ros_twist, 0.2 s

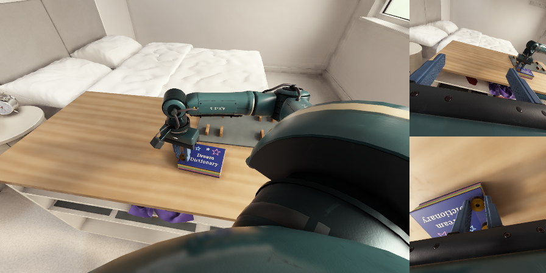R 403 -268 52, -2 0 -100, 92 39 -1, 24. L 390 371 311, 65 -76 -7, -76 -65 -1, 110. Base. Head -45 44. Camera 87 -58 502, 51 -51 -69, -71 -71 0

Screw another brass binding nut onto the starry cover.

right_twist: {linear: {x: 0.000, y: 0.000, z: 0.000}, angular: {x: -0.04, y: -0.01, z: -2.12}}
right_gripper: {position: 0.000}
left_twist: {linear: {x: 0.000, y: 0.000, z: 0.000}, angular: {x: 0.00, y: 0.00, z: 0.00}}
left_gripper: {position: 0.110}
cmd_vel: {linear: {x: 0.000, y: 0.000}, angular: {z: 0.00}}
head: {pan: 0.00, tilt: 0.00}
